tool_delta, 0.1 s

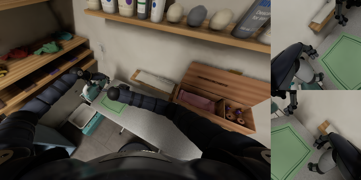R -95 568 370, 2 100 7, 22 -7 97, 50, tips 15 14 124, 24 79 125, 6 79 125, -10 40 66, -21 39 59. L -250 568 461, 5 100 4, -75 6 -66, 50, tips 15 -14 124, 23 -79 125, 7 -79 125, -10 -40 66, -22 -39 59. Base. Head 0 54. Camera 1603, 0 81 58, 100 0 0

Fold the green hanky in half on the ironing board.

R500498530503500500501t500500500i500499500m500500500r500500500l500500500 L500501530497499500501t500500500i500500500m500500500r500500500l501500500 B500500500
